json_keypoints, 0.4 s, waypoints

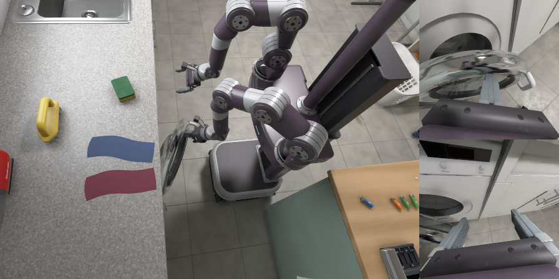R 423 -293 780, 64 -30 -71, -5 -94 34, 94. L 404 -82 620, 63 -35 -69, -68 -67 -30, 0. Camera 480 444 1717, -16 -40 -90, -98 14 11
{"right": {"points": [346.2, -257.9, 864.9, 426.3, -240.0, 760.4, 420.2, -346.9, 799.7]}, "left": {"points": [327.4, -40.1, 703.3, 396.8, -88.2, 617.5, 410.4, -74.9, 623.4]}}

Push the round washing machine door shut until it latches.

{"right": {"points": [346.7, -257.8, 864.8, 426.5, -240.3, 760.0, 420.2, -347.1, 799.4]}, "left": {"points": [394.1, -74.4, 694.3, 471.9, -123.9, 616.9, 484.3, -109.2, 622.5]}}
